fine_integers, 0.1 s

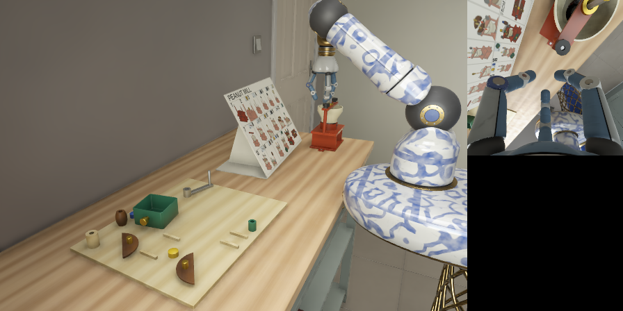R 409 -352 222, 1 0 -100, -100 -2 -1, 36, tips 0 -26 146, 23 13 146, -22 14 147. Base. Camera 79 908 475, 46 -81 -35, -87 -49 -2
40932,-35214,22238,-22351,21966,-90,3596,0,-2596,14620,2252,1281,14634,-2224,1358,14689,0,0,0

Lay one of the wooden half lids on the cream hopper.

40933,-35120,22269,-22359,21976,-112,3622,0,-2606,14618,2305,1251,14684,-2240,1354,14697,-13,4400,-14
